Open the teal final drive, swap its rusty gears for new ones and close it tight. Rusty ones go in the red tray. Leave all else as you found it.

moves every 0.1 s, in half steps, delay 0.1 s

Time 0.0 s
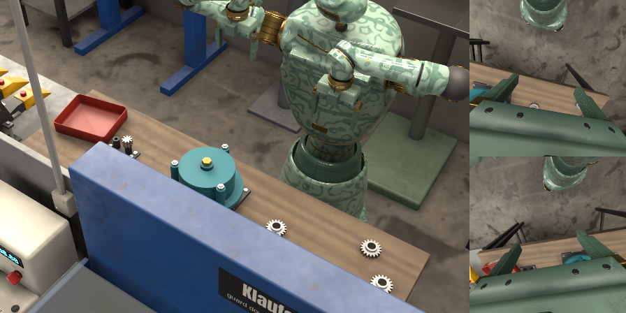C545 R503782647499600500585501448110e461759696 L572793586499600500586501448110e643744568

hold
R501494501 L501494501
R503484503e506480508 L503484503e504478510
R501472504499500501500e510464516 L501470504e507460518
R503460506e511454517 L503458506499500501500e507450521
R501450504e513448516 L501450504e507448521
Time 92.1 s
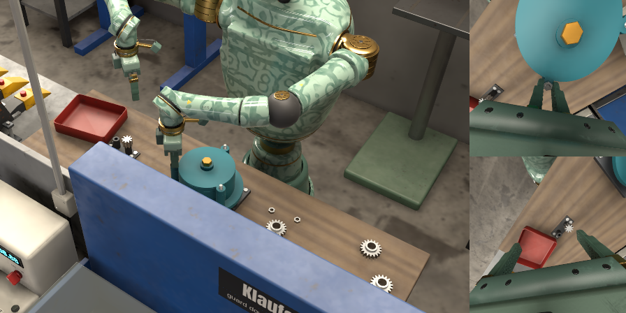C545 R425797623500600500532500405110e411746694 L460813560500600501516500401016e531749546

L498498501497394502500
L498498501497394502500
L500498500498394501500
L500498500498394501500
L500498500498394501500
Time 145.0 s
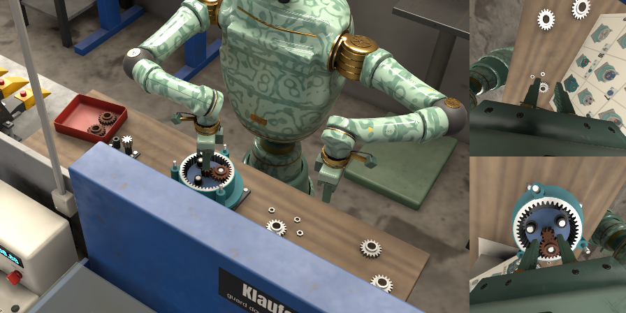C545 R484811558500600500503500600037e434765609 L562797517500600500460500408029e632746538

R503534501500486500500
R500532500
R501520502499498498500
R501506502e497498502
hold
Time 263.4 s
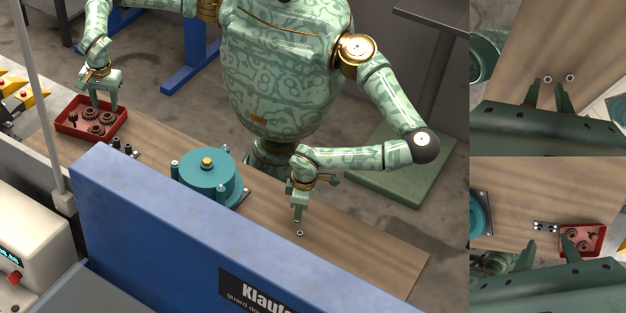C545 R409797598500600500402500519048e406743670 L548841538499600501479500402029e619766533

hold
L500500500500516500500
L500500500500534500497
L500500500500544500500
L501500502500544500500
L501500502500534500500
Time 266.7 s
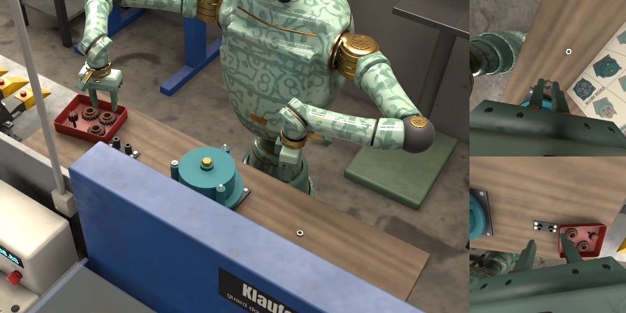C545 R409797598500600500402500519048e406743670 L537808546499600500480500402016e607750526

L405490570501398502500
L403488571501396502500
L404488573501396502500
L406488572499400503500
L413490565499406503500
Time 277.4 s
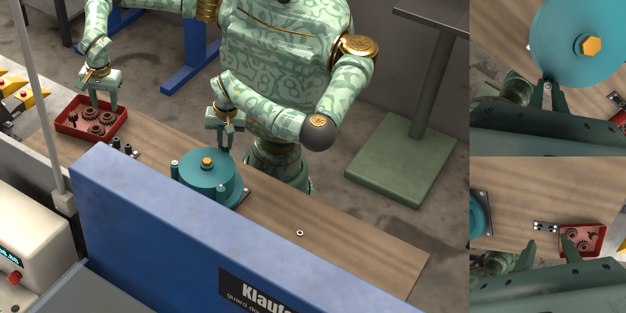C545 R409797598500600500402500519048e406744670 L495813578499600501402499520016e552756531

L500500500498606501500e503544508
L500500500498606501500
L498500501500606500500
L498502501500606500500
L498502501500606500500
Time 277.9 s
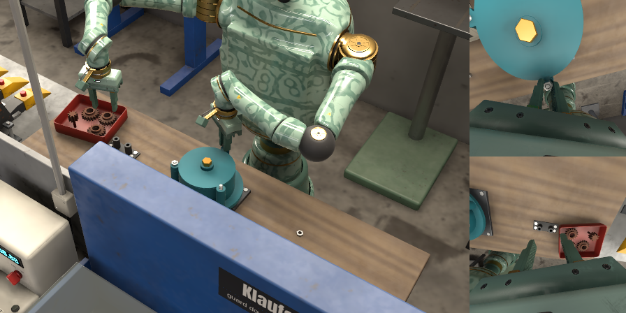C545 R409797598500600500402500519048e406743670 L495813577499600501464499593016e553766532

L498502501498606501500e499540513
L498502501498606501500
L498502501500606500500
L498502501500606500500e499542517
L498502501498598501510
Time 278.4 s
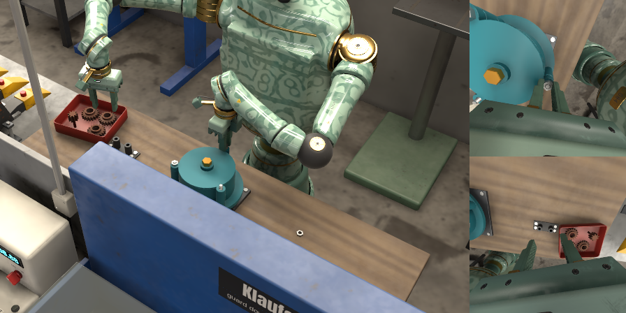C545 R409797598500600500402500519048e406743670 L495813577499600501560500580016e553775535

L498502501498562501500
L498502501500522500500
hold
L501498502500492500500
L501498502500454500500
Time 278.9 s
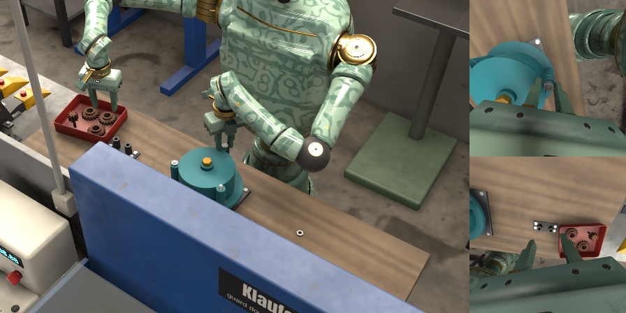C545 R409797598500600500402500519048e406743670 L495813577499600501590501544026e553781538

L501498502500414500500e501474487
L503498501501398502500
L503500501501394502500
L500500500501394502500e501464487
L500498500500394500500
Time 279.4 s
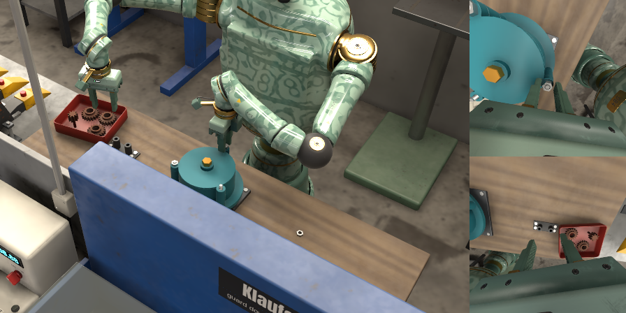C545 R409797598500600500402500519048e406743670 L495813578498600501537500593026e553773534

L500498500500394500500e499466491
L503498501501394502500
L503498501501394502500
L500498500500394500500
L500498500500394500500e497468495
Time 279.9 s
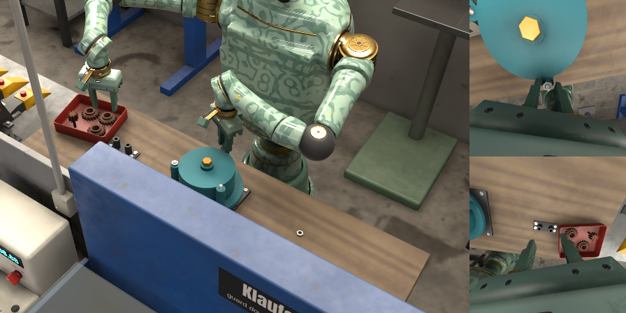C545 R409797598500600500402500519048e406743670 L495813578498600501442499581026e553763532

L501498502501394502500
L503500501501394502500
L503500501502394499500
L501498502502394499500e496468501
L500498500500394500500
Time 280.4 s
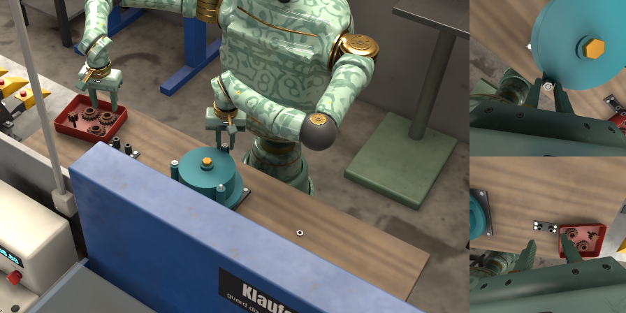C545 R409797598500600500402500519048e406743670 L495813578499600501400499494026e552753531

L500498500500394500500
L500498500501396502500
L501498502501394502500
L501498502500394500500e494468506
L500498500500394500500
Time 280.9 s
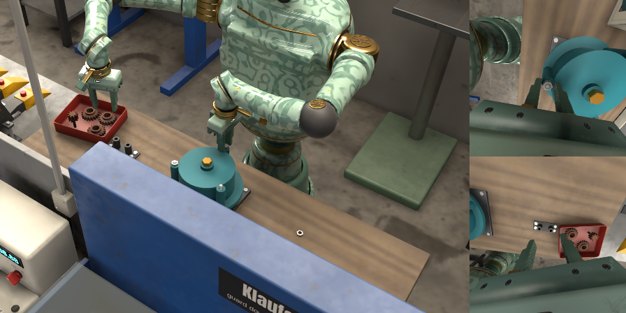C545 R409797598500600500402500519048e406743670 L495813578498600501452500412026e551743531

L500500500500394500500
L501500502500394500500
L501498502501394502500
L500498500501394502500e497468507
L500498500501402502500
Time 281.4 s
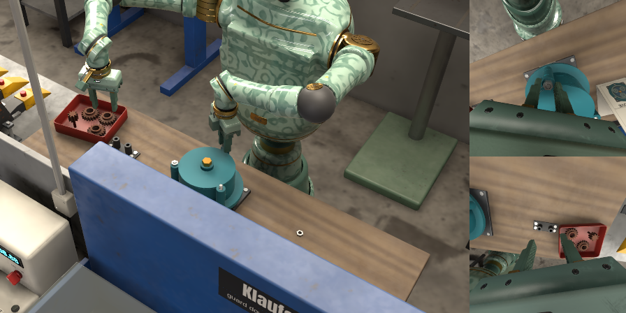C545 R409797598500600500402500519048e406743670 L495813578499600501548501413026e549733534

L502498499500440500500
L501498502500480500500
L501500502
L500498500500500500474
hold
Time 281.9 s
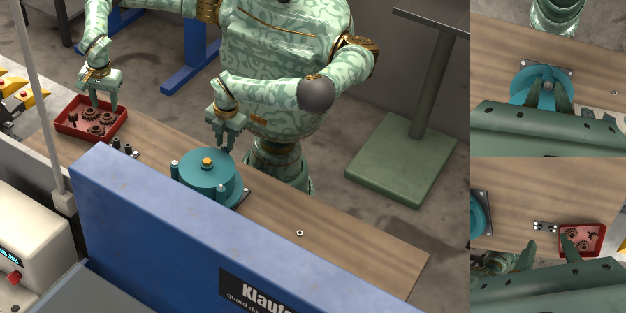C545 R409797598500600500402500519048e406744670 L495813578498600501583502444026e549729536

hold
hold
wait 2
L501500502500546500500
L501500502500590500500
L501500502500606500500
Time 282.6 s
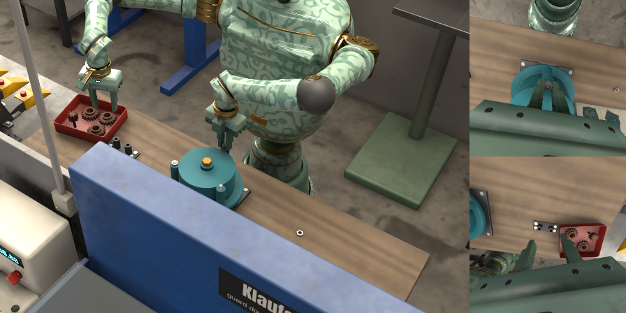C545 R409797598500600500402500519048e406744670 L495813578499600501575502434016e549730535

L501500502500606500500
L501500502499606498500
L501500502499606498500e504542492
L501500502500606500500
L501500502500606500500
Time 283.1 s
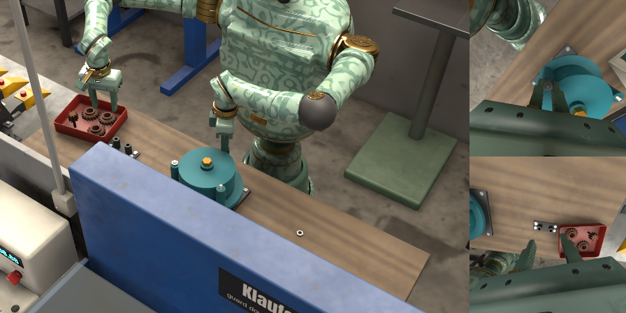C545 R409797598500600500402500519048e406743670 L495813578499600501484501401016e551740532

L500500500499606498500
L500500500500606500500
L500500500500606500500
L500500500500606500500e502542499
L500500500500606500500
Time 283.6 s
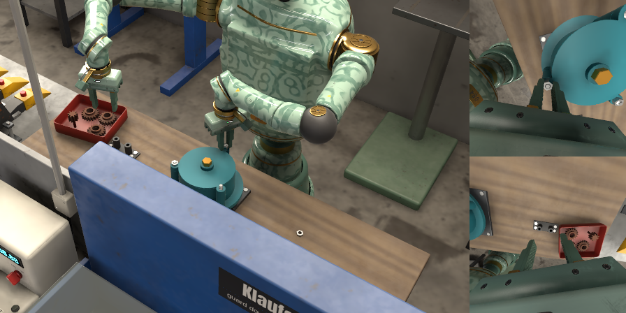C545 R409797598500600500402500519048e406743670 L495813578499600501408499460016e552750531

L500500500500606500500
L500500500500606500500
L500502500498606501500
L500502500498606501500e502540506
L500502500499606498500
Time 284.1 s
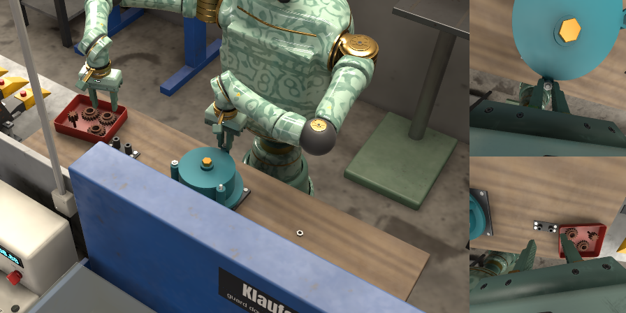C545 R409797598500600500402500519048e406743670 L495813578499600501417498556016e553760531

L498502501500606500500
L498502501500606500500e501540509
L498502501498606501500
L498502501498606501500
L498502501500606500500e500542514
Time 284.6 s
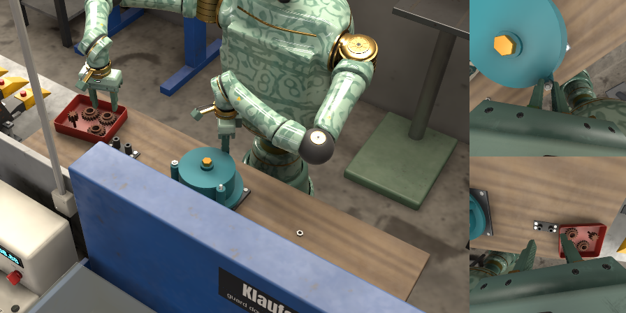C545 R409797598500600500402500519048e406744670 L495813577499600501503499600016e553770533

L498502501500606500500
L498502501500608500500
L497502502500600500510e498538518
L497502502498562501500
hold
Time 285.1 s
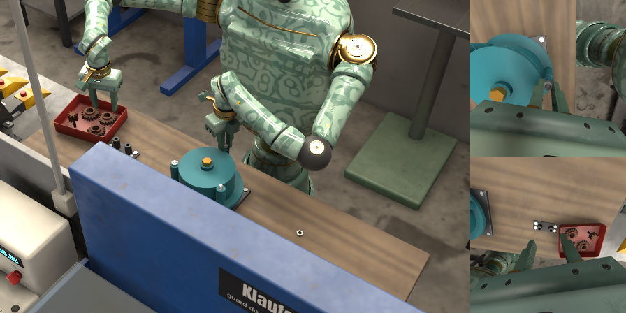C545 R409797598500600500402500519048e406743670 L495813577499600501585500552016e553779537

L501500502
L503498501500492500500
L503498501502454499500
L501500502502414499500
L500500500501398502500e501468487
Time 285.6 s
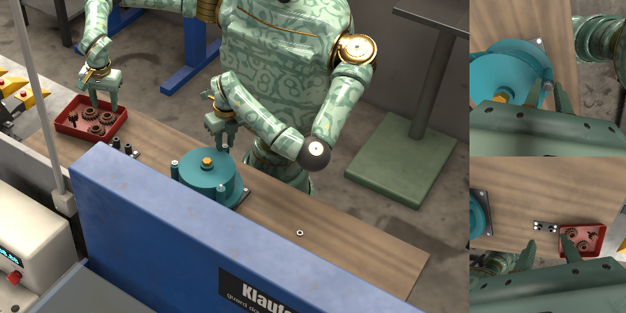C545 R409797598500600500402500519048e406743670 L495813578499600501583501556026e553779537

L501498502501396502500
L503498501500394500500e499466488
L502498499500394500500
L500498500501394502500
L501498502501394502500e499466491
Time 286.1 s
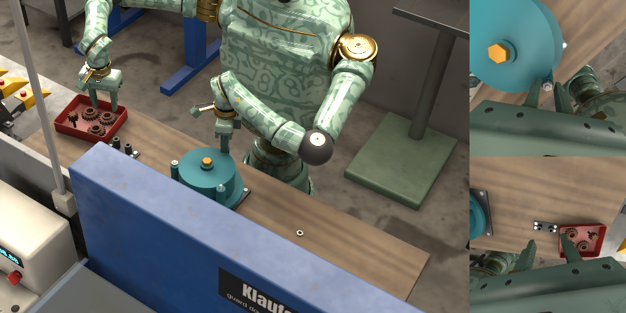C545 R409797598500600500402500519048e406743670 L495813578499600501498499600026e553769533

L501498502500394500500
L502500499500394500500
L500498500500394500500e499470496
L501498502500394500500
L501498502501394502500
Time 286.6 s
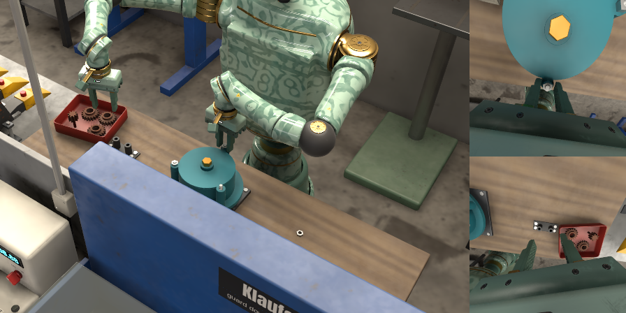C545 R409797598500600500402500519048e406743670 L495813577499600501414499552026e553760531

L503500501501394502500
L502500499500394500500
L500498500500394500500
L501498502501394502500e495470503
L501498502501394502500
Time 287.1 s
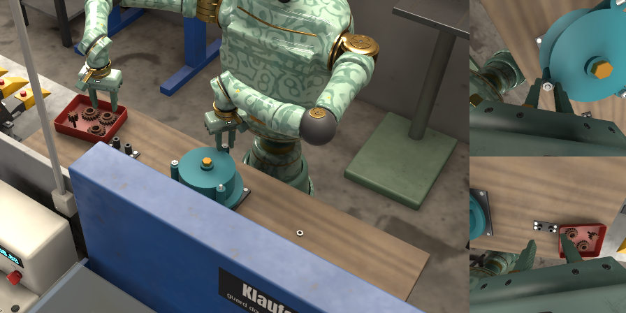C545 R409797598500600500402500519048e406743670 L495813578499600500411499455026e552749531

L500498500502394499500
L500498500502394499500
L500498500500394500500e496468505
L503500501500396500500
L503500501501396502500
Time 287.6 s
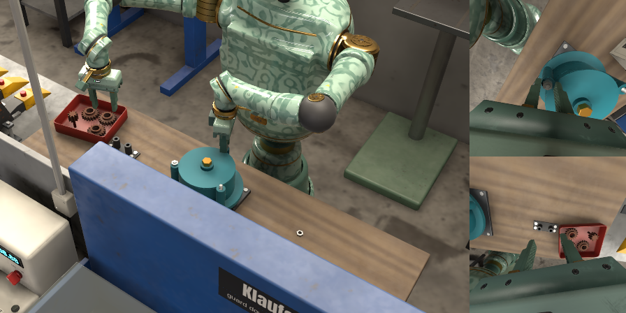C545 R409797598500600500402500519048e406743670 L495813578499600501490501400026e550740532

L501498502501394502500
L501498502500394500500
L500498500500400500500
L500498500500438500500e496482508
hold
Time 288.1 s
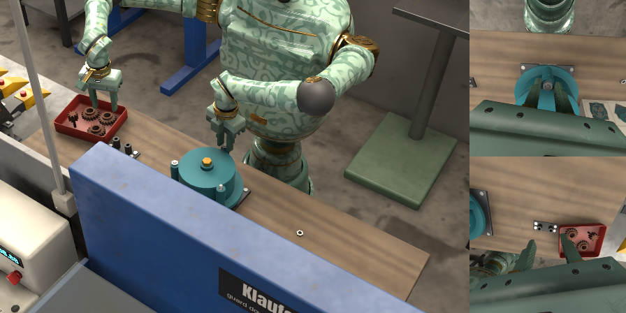C545 R409797598500600500402500519048e406743670 L495813578499600501577501437026e549729536

L500500500501498502500
L500500500501500502474
hold
hold
hold
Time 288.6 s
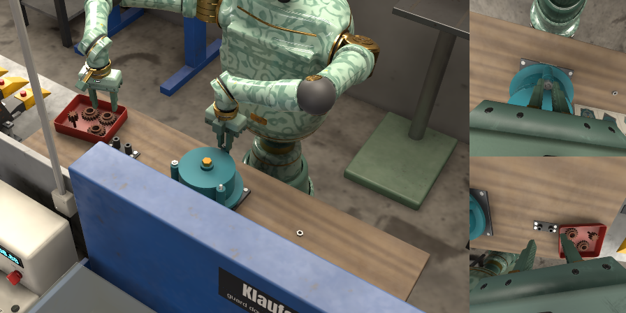C545 R409797598500600500402500519048e406743670 L495813577498600501583502444016e549729535

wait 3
L501498502
L502498503
hold
hold
L502498503500546500500
L502498503499590498500
L502498503499606498500
L502498503500608500500
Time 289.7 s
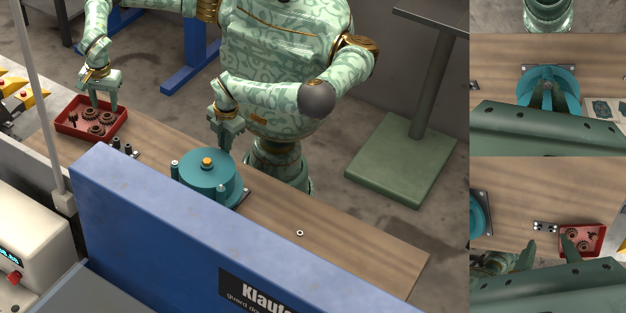C545 R408797597500600500402500519048e406743670 L495813577498600501561502421016e549732534

L502498503500608500500
L502498503499608498500e507542488
L502498503499608498500
L502498503500608500500
L501498502500608500500
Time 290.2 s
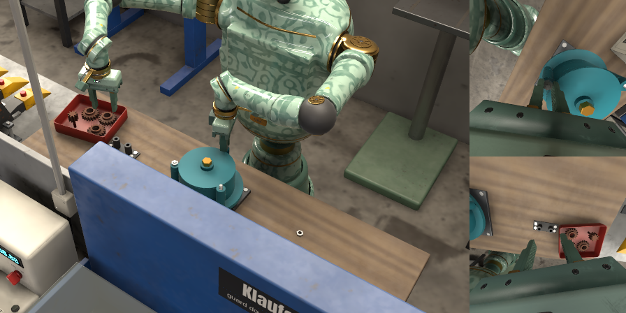C545 R408797598500600500402500519048e406744670 L495813578499600501465500406016e551743532

L501498502499606498500
L501498502499606498500
L501500502500606500500
L501500502500606500500e506540501
L501500502500606500500
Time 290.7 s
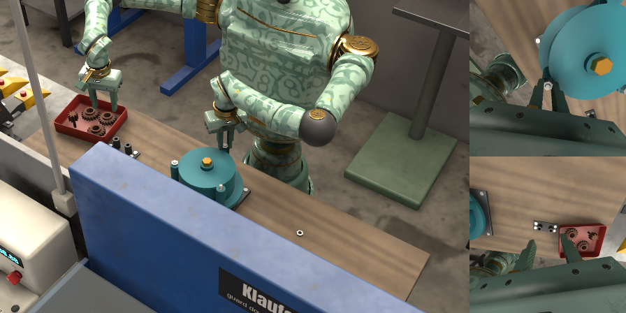C545 R409797598500600500402500519048e406744670 L495813578499600501402499479016e552752531

L501500502500606500500
L501500502500606500500e502540503
L500500500499606498500
L498500501499606498500
L498500501500606500500
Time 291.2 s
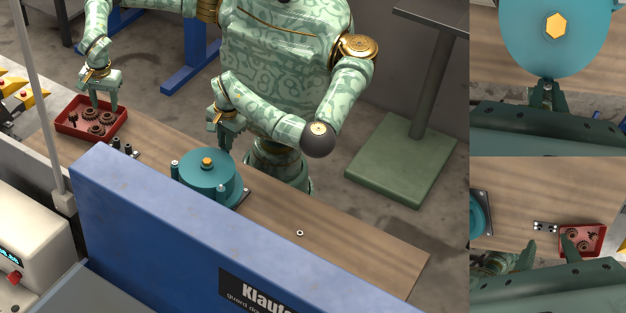C545 R409797598500600500402500519048e406744670 L495813578499600501430499572016e553762532

L498500501500608500500e502542511
L499500503500608500500
L498500504500606500500
L498500504500606500500
L498500504500606500500e498542516
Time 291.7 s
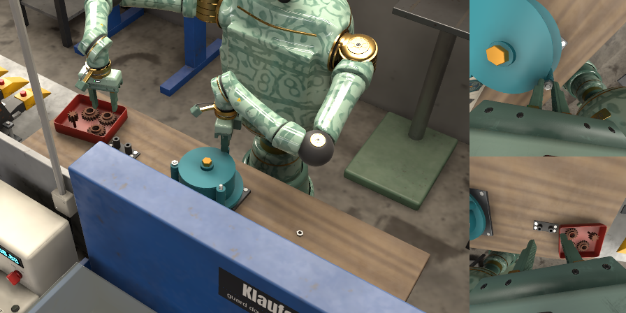C545 R409797597500600500402500519048e406743670 L495813577499600501524500597016e553771534

L498500504500606500500
L498500504500598500510
L498500504501562502500
L498500504501522502500
L501500502
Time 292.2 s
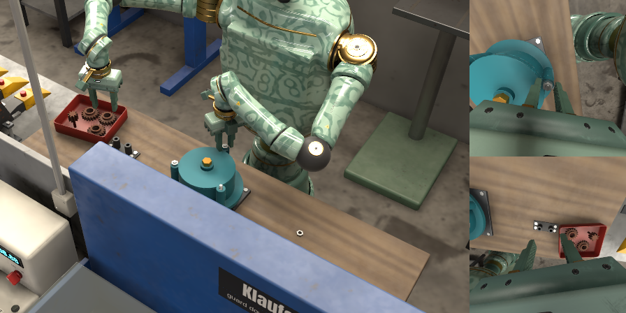C545 R409797598500600500402500519048e406743670 L495813578499600501589501545026e553780537

L502500499500492500500
L502500499500454500500
L501498502500414500500e499474488
L501498502500398500500
L501500502500394500500
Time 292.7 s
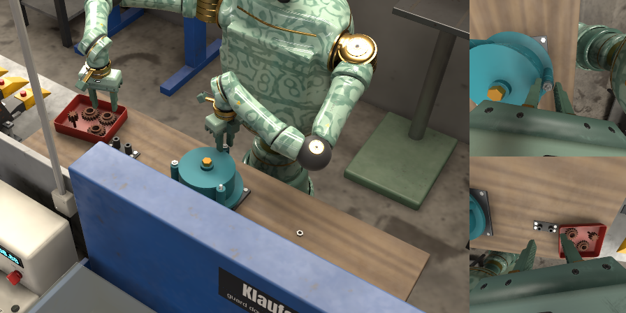C545 R409797598500600500402500519048e406743670 L495813578499600501571500571026e553777536

L502498499501394502500e501464487
L502498499501394502500
L503498501500394500500
L500498500500394500500e497466492
L500498500501394502500
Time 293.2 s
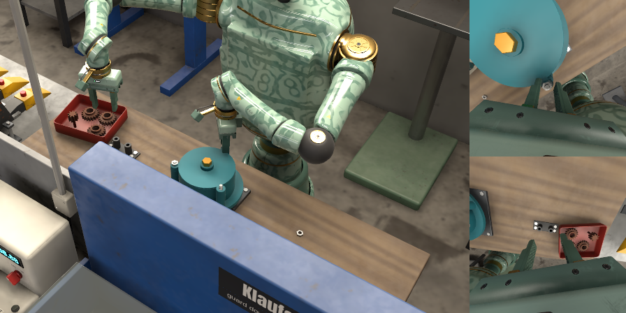C545 R409797598500600500402500519048e406743670 L495814578499600501478499598026e553766533

L501498502501394502500
L503498501500394500500e497466495
L500500500500394500500
L500500500500394500500
L501498502501394502500
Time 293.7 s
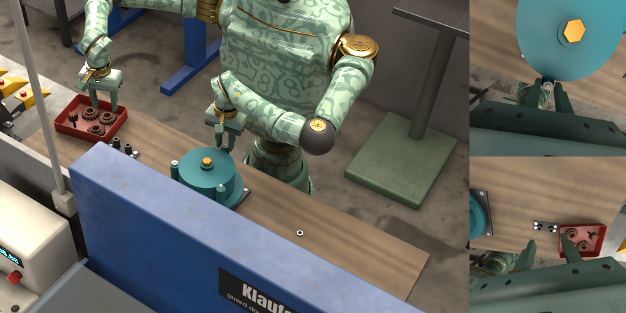C545 R409797598500600500402500519048e406744670 L495814578499600500406499533026e552758531

L501498502501394502500e499468498
L502498499500394500500
L500498500502394499500
L501498502501394502500
L501498502500396500500e496468505
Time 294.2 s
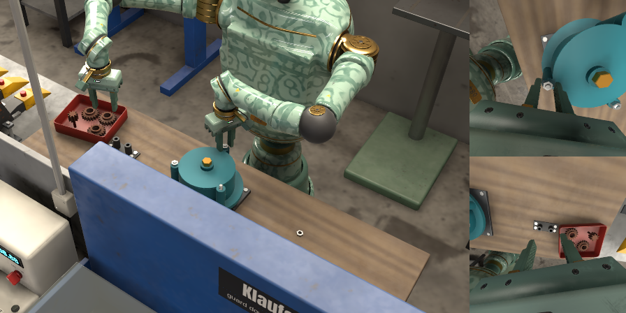C545 R409797598500600500402500519048e406744670 L495813578499600501422500438026e551747531

L500498500500396500500
L500500500501394502500
L501500502501394502500
L501498502500394500500e494466509
L501498502500394500500
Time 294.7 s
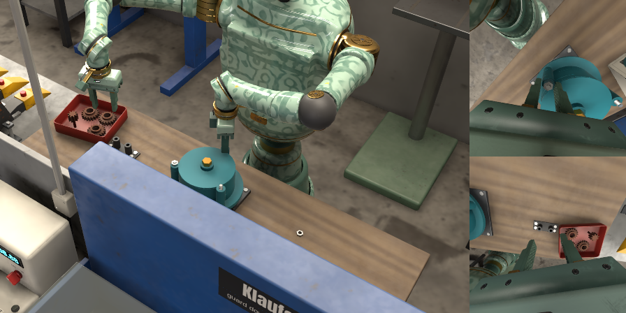C545 R409797598500600500402500519048e406743670 L495814578498600501510501400026e550737533

L500498500501394502500
L502498499501402502500
L502498499500438500500
hold
L501500502
